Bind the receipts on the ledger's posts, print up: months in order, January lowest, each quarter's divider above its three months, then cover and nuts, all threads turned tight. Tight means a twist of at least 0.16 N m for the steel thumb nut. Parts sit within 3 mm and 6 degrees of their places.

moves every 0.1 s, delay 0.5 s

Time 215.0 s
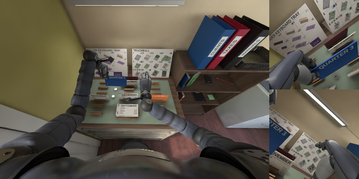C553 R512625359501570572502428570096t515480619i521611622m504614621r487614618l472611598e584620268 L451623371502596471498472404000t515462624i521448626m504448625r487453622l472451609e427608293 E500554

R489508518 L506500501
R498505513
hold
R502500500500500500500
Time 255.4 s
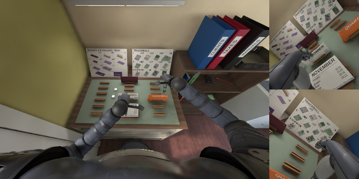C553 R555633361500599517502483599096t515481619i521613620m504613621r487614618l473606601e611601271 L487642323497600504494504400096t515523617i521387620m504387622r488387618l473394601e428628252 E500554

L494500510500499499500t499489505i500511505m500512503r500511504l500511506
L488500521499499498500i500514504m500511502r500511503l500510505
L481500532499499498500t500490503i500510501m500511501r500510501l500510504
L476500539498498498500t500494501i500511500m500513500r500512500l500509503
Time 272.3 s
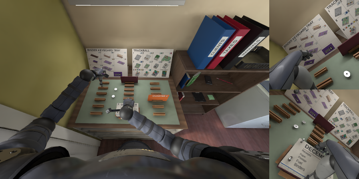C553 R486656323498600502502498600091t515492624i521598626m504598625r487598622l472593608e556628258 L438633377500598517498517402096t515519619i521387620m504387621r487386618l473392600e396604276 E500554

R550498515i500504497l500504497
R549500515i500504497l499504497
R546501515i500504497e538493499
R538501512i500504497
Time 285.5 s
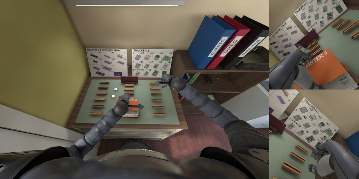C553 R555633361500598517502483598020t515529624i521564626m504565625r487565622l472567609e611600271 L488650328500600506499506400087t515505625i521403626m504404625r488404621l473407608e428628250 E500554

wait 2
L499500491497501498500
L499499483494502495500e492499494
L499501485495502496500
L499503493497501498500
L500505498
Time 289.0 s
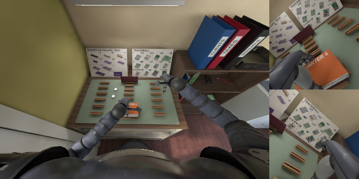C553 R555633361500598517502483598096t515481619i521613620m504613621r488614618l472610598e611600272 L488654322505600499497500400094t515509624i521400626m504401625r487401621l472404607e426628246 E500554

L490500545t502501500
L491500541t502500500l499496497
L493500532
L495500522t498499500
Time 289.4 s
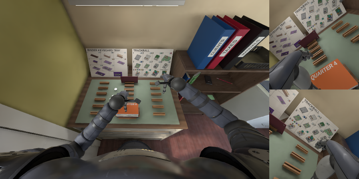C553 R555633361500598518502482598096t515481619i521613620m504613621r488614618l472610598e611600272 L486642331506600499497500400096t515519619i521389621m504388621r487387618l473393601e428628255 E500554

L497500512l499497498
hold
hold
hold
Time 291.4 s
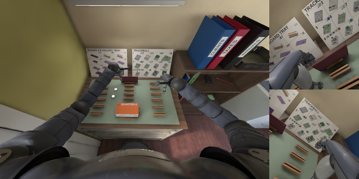C553 R555633361500598518502482598096t515481619i521613620m504613621r488614618l472610598e611600272 L473643394504600499499499400056t515490624i521419625m504420625r488421621l473422609e431605298 E500554

Lt500496499i500504500m500502500
Lt500496500i500502500
Lt500495500m500501500
Lt501491498i500504499m500502499
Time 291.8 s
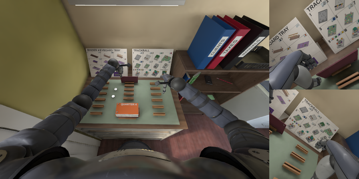C553 R555633361500598517502483598096t515481619i521613620m504613621r488614618l472610598e611600271 L471644401504600499499500400029t515477625i521433625m504434625r487432622l473431609e435599304 E500554

L500501500t500501500i500501500m501500500
L499506500t500501500i500499500m500500501
L500514501m500499501
L500522501t500501501
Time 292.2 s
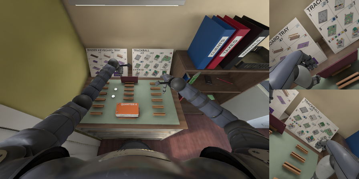C553 R555633361500598517502483598096t515481619i521613620m504613621r488614618l472610598e611600271 L471644401504600500499500400021t515472624i521436625m504436625r488435622l473433609e435599303 E500554

L500524500
L500520499
L500513499
hold
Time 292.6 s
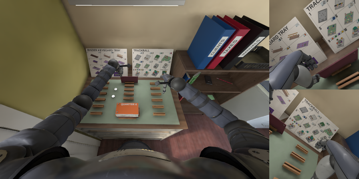C553 R555633361500598518502482598096t515481619i521613620m504613621r488614618l472610598e611600272 L471646401504600500499500400019t515470624i521437625m504436626r488435622l473433609e435600303 E500554

L500501500
hold
hold
hold
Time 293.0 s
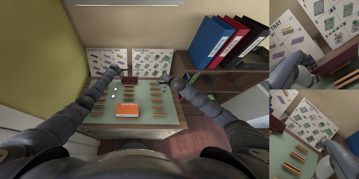C553 R555633361500598517502483598096t515481619i521613620m504613621r488614618l472610598e611600271 L471655401504600500499500400021t515471625i521436625m504435626r488435622l473433609e437601303 E500554

Lt500497500i500502500m500503500r500502500l500503500
Lt500494500i500504500m500506500r500505500l500505500
Li500504500l500505500
Lt500495500i500504500m500506500r500505500l500505500
Lt500495500i500504500m500506500r500505500l500505500
Lt500495500i500504500m500506500r500505500l500505500
Lt500495500i500505500m500506499r500505500l500505500
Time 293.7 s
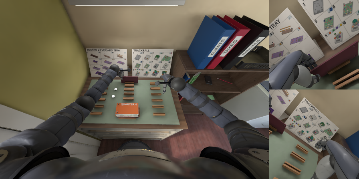C553 R555633361500598517502483598096t515481619i521613620m504613621r488614618l472610598e611600272 L471656401504600500499500400020t515471625i521436625m504436626r488436622l473433609e438601303 E500554

Lt499500500i500505500m500501499r500505500l500505500
Li500505500r500504500
Lt500495499i500501500m500503499r500505500l500505500
Lt501488497i500502499m500504499
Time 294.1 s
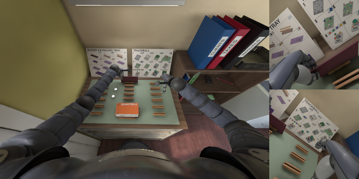C553 R555633361500598517502483598096t515481619i521613620m504613621r488614618l472610598e611600272 L471655401504600500499500400007t515464625i521441625m504444626r487442622l473440609e438601303 E500554

Lt501483494i500504497m500505498
Lt501483494i499507497m501506498
L500494500i499508497m501507497r500501500l500501500
L500484500
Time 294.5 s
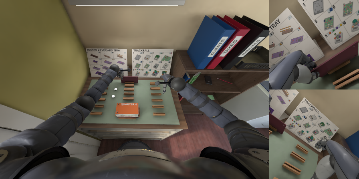C553 R555633361500598517502483598096t515481619i521613620m504613621r488614618l472610598e611600272 L471655401504600500499500400002t515463625i521446626m504446626r487448622l473446609e438601303 E500554

L500469500
L500456500
R498499499501498501500 L501449498501502499500
R496498497503495502500 L503449495501504499500
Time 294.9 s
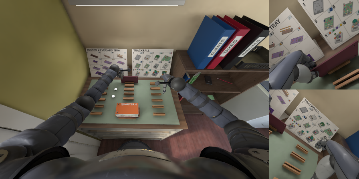C553 R555633361500598517502483598096t515481619i521613620m504613621r488614618l472610598e611600272 L471655401504600500499500400000t515460625i521445625m504445626r487451622l473450609e438601303 E500554

R493497495505491503500 L505462491502509497500
R490496493507488505500 L508478486504514495500
R488496492508486506500 L509491484505517495500e481508488
R488495492509485506500 L508496485505517494500
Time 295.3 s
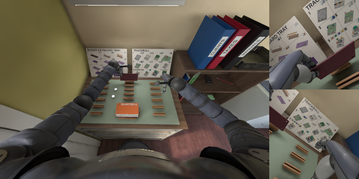C553 R555633361500598517502483598096t515481619i521613620m504613621r488614618l472610598e611600271 L471643401504600500499500400000t516460625i521445626m504447626r487452622l473450609e435600303 E500554

R488496493509484506500 L508499485505517494500
R489497493509484507500 L509499485505517494500
R490497494509485507500 L508499486505517494500
R489497494509485507500 L508499486505517494500
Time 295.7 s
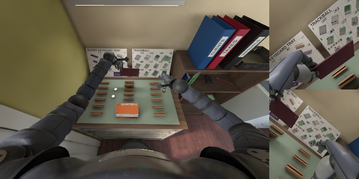C553 R551632359493597524491476597096t515481619i521613620m504613621r488614618l472610598e615599267 L474627397508600503485505401000t516460625i521445626m504447626r487452622l473450609e429599302 E500554

R488497493508484507500 L508499486505517494500
R489496494509484506500 L508499486505517494500
R489496495509484506500 L507499487505517494500
R489497494509484507500 L508499487505517494500
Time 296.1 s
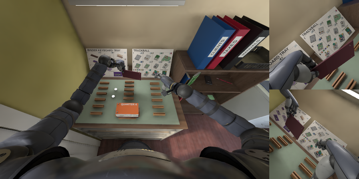C553 R546630357477592533472461588096t515481619i521613620m504613621r488614618l472610598e620595262 L478626391518598508461515409000t516460625i521445626m504447626r487452622l473450609e423603297 E500554

R491497495509485507500 L507499487505517495500
R490497495508485507500 L508499486505517495500
R489496495508484506500 L508499486505517494500
R489497494509484506500 L508499487505517494500
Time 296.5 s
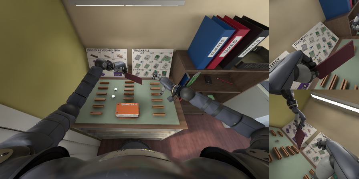C553 R540628354461584538457447573096t515481619i521613620m504613621r488614618l472610598e624589261 L482625385528595510441526424000t516460625i521445626m504447626r487452622l473450609e418605294 E500554

R489497494508484507500 L508499487505517494500
R488497494508484506500 L509499486505518495500
R488497494509484506500 L509498486505518495500
R488497495509484506500 L508498486505517494500
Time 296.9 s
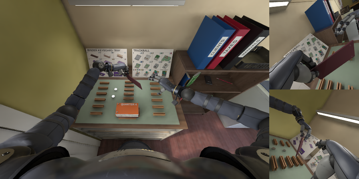C553 R535627352444574538448433553096t515481619i521613620m504613621r488614618l472610598e627579270 L486624379538592509426536444000t516460625i521445626m504447626r487452622l473450609e417606292 E500554

R487497495508485507500 L509499486505516494500
R486497495508485507500 L509499486505516495500
R483499495509484506500 L507499489504513496500
R478501496509485506500 L505499493502509498500
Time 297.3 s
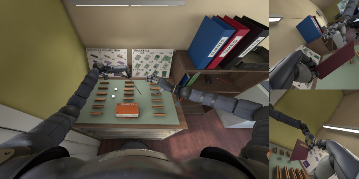C553 R529625349429563531444423530096t515481619i521613620m504613621r488614618l472610598e624577277 L490624372548588505418547468000t516460625i521445626m504447626r487452622l473450609e420606293 E500554

R469508499506489504500 L502500496501504499500
R461515502503495502500
R465515502501498501500 L499500499499500500500
R476511502 L499499500
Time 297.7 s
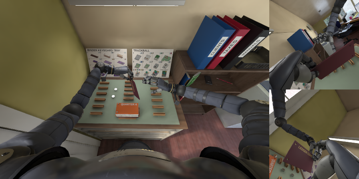C553 R523623346417552521448415506096t515481619i521613620m504613621r488614618l472610598e617580285 L494623366556583499417555494000t516460625i521445626m504447626r487452622l473450609e423606295 E500554

R488506501
hold
hold
hold
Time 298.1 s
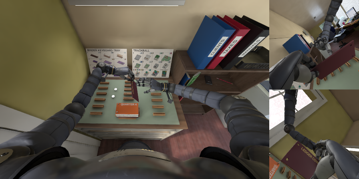C553 R510626346411545511454412489096t515481619i521613620m504613621r488614618l472610598e605587293 L495623364557582496418558502000t516460625i521445626m504447626r487452622l473450609e425606295 E500554

R499499500498498500500 Lt501486495i500509496
R499498501496496501500
R499497502493493502500
R497497502490491502500
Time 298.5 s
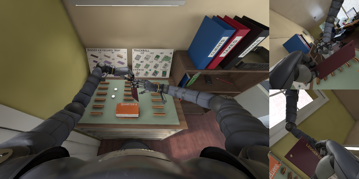C553 R503629346411544510455412489096t515481619i521613620m504613621r488614618l472610598e600590296 L495623364557582495418557501000t516460625i521445626m504447626r487452622l473450609e425605296 E500554

R493500502492493502500
R489504500
R492503499499499500500
hold
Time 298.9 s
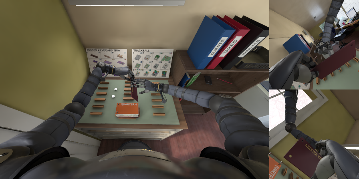C553 R503629346410544507455411490096t515481619i521613620m504613621r488614618l472610598e599589297 L495623364557582495418557501000t516460625i521446625m504447626r487452622l473450609e425605296 E500554

hold
hold
hold
hold
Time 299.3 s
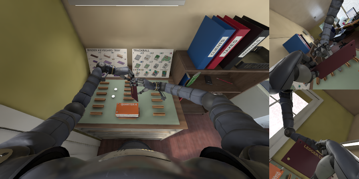C553 R501629346409541493459409495096t515481619i521613620m504613621r488614618l472610598e592590300 L495623364557582495418557501000t516460625i521446625m504447626r487452622l473450609e425605296 E500554

R498501499t500507504i500491505m500492504r500492504l500489507
R497501499t500511505i500488505m500488504r500488504l500486508
R498501500t500511505i500486504m500488503r500488503
R499501500t500510503i500488502m500490501r500490501l500496502
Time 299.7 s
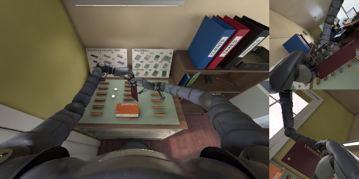C553 R500629346409542493459409496096t515481619i521613620m504613621r488614618l472610598e591590301 L495623364557582495418557501000t516460625i521446625m504447626r487452622l473450609e425605296 E500554

Rt500505501i500493499m500495500
Rt500496498i500506498m500495500r500495500l500498501
Rt500494498m500495500r500495500l500498501
Rt500505501i500498500m500499500l500498501
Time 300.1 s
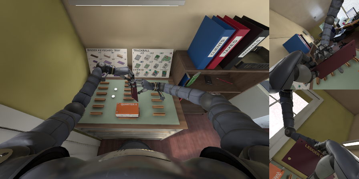C553 R499629346409542493459409495096t515488623i521603625m504604625r488605621l472598605e591591301 L495623364557582495418557501000t516460625i521446625m504447626r487452622l473450609e425605296 E500554

hold
Rt500508502
Rt500505501r500499500l500498501 Lt500489497i499507498m500505498
Lt500496499i500502499m500502499
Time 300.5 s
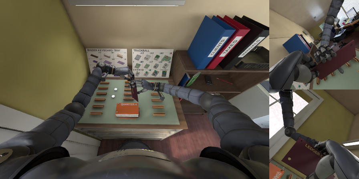C553 R499630346409542493459409496093t515490623i521600625m504596625r488596621l472596607e591591301 L495623364557582495418557501000t516460625i521446625m504447626r487452622l473450609e425605296 E500554

Rt499504501 Lt500501500i500499500m500499500r500499500l500499500
Lt500502500i500498500m500498500r500497500l500497500
Lt500503500i500497500m500497500r500496500l500496500
Lt500504500i500496500m500496500r500495500l500495500
Lt500509499i500492500m500490499r500485500l500485500
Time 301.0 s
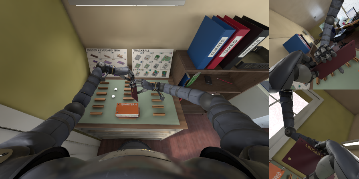C553 R499630346409542493459409496087t516494624i521596625m504596625r487595621l472594608e591591301 L495623364557582495418557501000t516460625i521445625m504447626r487452622l473450609e425605296 E500554

Lt500507499i500494500m500492499l500487500
Lr500491500l499491500
Lm500499500r500497500l500497500
hold
Lt499500500
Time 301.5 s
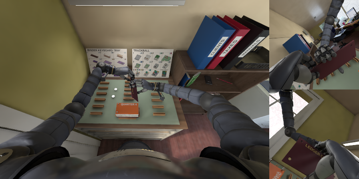C553 R499630346409542493459409496087t515494624i521596625m504596625r487596621l472593608e591591301 L495623364557582495418557501007t516464625i521442625m504443626r487448622l473446609e425605296 E500554

L499498500
L495492500
L489486501
R499500499499502499500 L479484502499494501500
R498501498497505497500 L472486503498488503500
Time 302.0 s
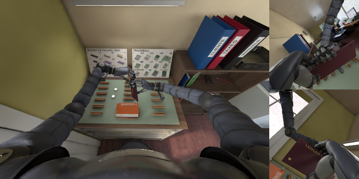C553 R499630346409542493459409496087t515494624i521596625m504596625r487596621l472593608e591591301 L495623364557582495418557501020t516471624i521436625m504435625r487435622l473434609e425605296 E500554

R497502496495509495500 L472495503497485504500
R495503494493513493500 L476503503497483504500
R496504493492515492500 L479506504497481504500
R496504493492515492500 L480507504496481504500
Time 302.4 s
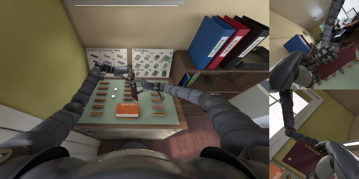C553 R499630346409542493459409496087t515494624i521596625m504596625r487596621l472593608e590591301 L493620364557582495418557501020t515471624i521436625m504436625r487435622l473433609e423604296 E500554

R496503494492515492500 L481507504496482504500
R495503495492515492500 L480507504496482504500
R494503496492515492500 L480507504497482505500
R494504495492515491500 L481507504497482505500
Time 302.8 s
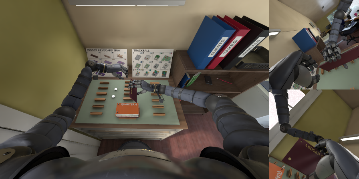C553 R498631345412548501452413508087t515494624i521596625m504596625r487596621l472593608e598590297 L481617366553585504417553481020t515471624i521436625m504436625r487435622l473433609e414606289 E500554

R495503494492514491500 L482507504496482504500
R496503495492514492500 L481507504496482504500
R495504496493515492500 L481507504497482505500
R494504495492515491500 L481507504497482505500
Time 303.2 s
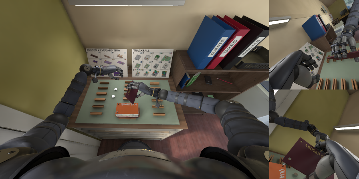C553 R496633343421559514446421531087t515494624i521596625m504596625r487596621l472593608e605592290 L472620369545588513423545455020t515471624i521436625m504436625r487435622l473433609e406608282 E500554

R495504495492515491500 L481506504496482504500
R495504496492515491500 L481507504496481504500
R495504497492515491500 L482507505497481505500
R495503497492515491500 L481508505496482505500
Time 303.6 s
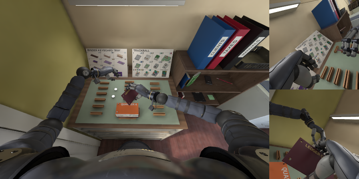C553 R494635341433571521446434552087t515494624i521596625m504596625r487596621l472593608e606600280 L463624371534592519436537433020t515471624i521436625m504436625r487435622l473433609e402609276 E500554

R494504497492516492500 L480507505496482505500
R494504496492516492500 L480507505497482505500
R494503496492515491500 L480507505497482504500
R494504496492514491500 L481507505497483504500
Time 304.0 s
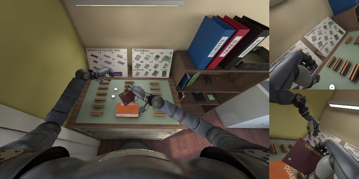C553 R492637339449582525452448571087t515494624i521596625m504596625r487596621l472593608e596615267 L454627373522595522455529415020t515471624i521436625m504436625r487435622l473433609e401610273 E500554

R494505496492514491500 L485506505497487504500
R494505496492515491500 L491504503498492503500
R493504496492515491500 L496501501
R493505495492514491500 L499500500
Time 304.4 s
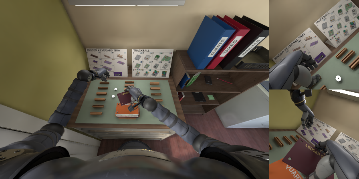C553 R490639338465590524465463586087t515494624i521596625m504596625r487596621l472593608e580624260 L445630375509597521479522405020t515471624i521436625m504436625r487435622l473433609e404613272 E500554

R494510492492514491500e470499504 L499500500500500500500
R494515488493512492500e480498505 L500500500
R497516486496508495500e495499504
R499513487e504501499
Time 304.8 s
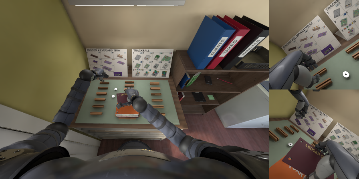C553 R488641336482597519482478596087t515494624i521596625m504596625r487596621l472593608e564627260 L438633377501598518497518402020t515471624i521436625m504436625r487435622l473433609e408614273 E500554

R501508492
hold
hold
hold
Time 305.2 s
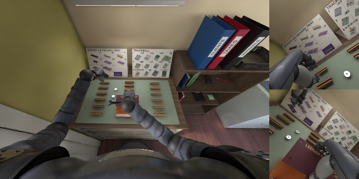C553 R486646332498600509501491600087t515494624i521596625m504596625r487596621l472593608e552627261 L438633377500598517498517402020t515471624i521436625m504436625r487435622l473433609e408614274 E500554

hold
hold
R500501490499499500500
R500502482499498500500
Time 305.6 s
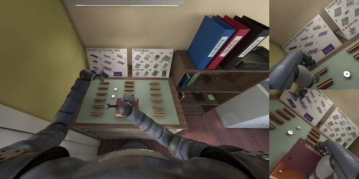C553 R486650328500600508504492600087t515494624i521596625m504596625r487596621l472593608e552627261 L438633377500598518498518402020t515471624i521436625m504436625r487435622l473433609e408614274 E500554

R500503485
R500503493
R500506498
R500507500
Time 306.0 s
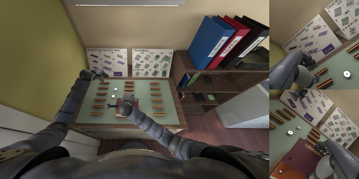C553 R486650328500600508503492600087t515494624i521596625m504596625r487596621l472593608e553627261 L438633377500598518498518402020t515471624i521436625m504436625r487435622l473433609e408614273 E500554

R500508500
R500508499
hold
hold
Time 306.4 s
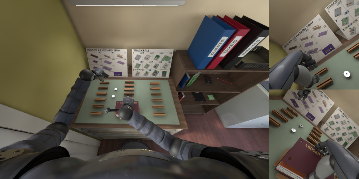C553 R486651323499600507502493600087t515494624i521596625m504596625r487596621l472593608e554628257 L438633377500598518498518402020t515471624i521436625m504436625r487435622l473433609e408614274 E500554

R500502500499500500500
hold
hold
R501501500
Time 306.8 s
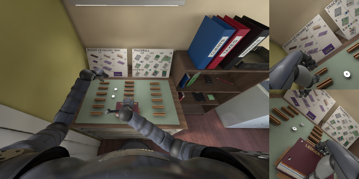C553 R486654323499600507502493600088t515494624i521596625m504596625r487596621l472593608e554629256 L438633377500598517498517402020t515471624i521436625m504436625r487435622l473433609e408614274 E500554

R501503501
R501504501
R500504501
R500503500
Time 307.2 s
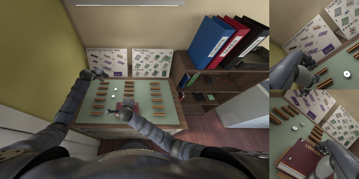C553 R486655323499600507502494600088t515494624i521596625m504597625r487596621l472593608e554629256 L438633377500598517498517402020t515471624i521436625m504436625r487435622l473433609e408614273 E500554

R500502500500499500500
R500501500
hold
Rt500503500
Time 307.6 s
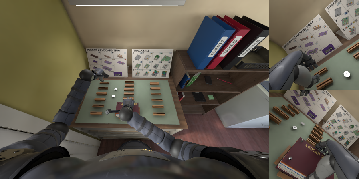C553 R486656323500600506502494600088t515493624i521596625m504597625r487596621l472593608e555629256 L438633377500598518498518402020t515471624i521436625m504436625r487435622l473433609e408614274 E500554

R500501500t500501500i500499500r500499500
Rt500499500i500501500m500501500r500501500l500501500
R500495500t500498500i500503500m500503500r500503500l500502499
R500488500t500497500i500504500m500504500r500504500l500503499
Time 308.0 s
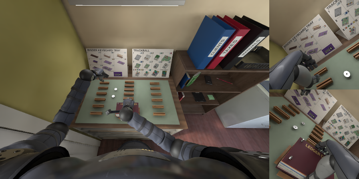C553 R486656323500600506501494600088t515493624i521596625m504596625r487596621l472593608e555629256 L438633377500598518498518402020t515471624i521436625m504436625r487435622l473433609e408614274 E500554

R500478500t500496499i500505500m500505500r500505500l500505498
R500473500t500490495i500512496m500513497r500513497l499517491e495498509
R500477500t500490495i500512495m500513496r500514496l500515492
R500485500t500493497
R500492500t500498499l500505497
hold
